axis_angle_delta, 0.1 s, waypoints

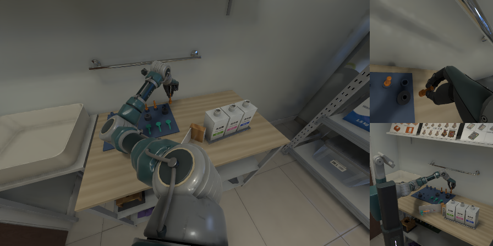R 223 -739 142, 0 0 -100, -18 -98 0, 3, tips 15 39 124, 24 57 125, 7 56 125, -10 42 57, -22 42 51. Base. Head -84 45. Camera 61 -86 566, 7 -70 -71, -99 -10 0

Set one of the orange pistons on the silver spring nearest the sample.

position: -5.9 3.7 4.1; rotation: 0.13 0.04 0.99 3.6; gripper: 0.0; thumb: 0.1 1.3 -0.4; index: -0.2 -0.7 -0.2; middle: 0.0 -0.6 -0.3; ring: 0.0 0.1 0.0; little: 0.0 0.0 0.0
base: 0.0 0.0 0.0
head: 0.3 0.0
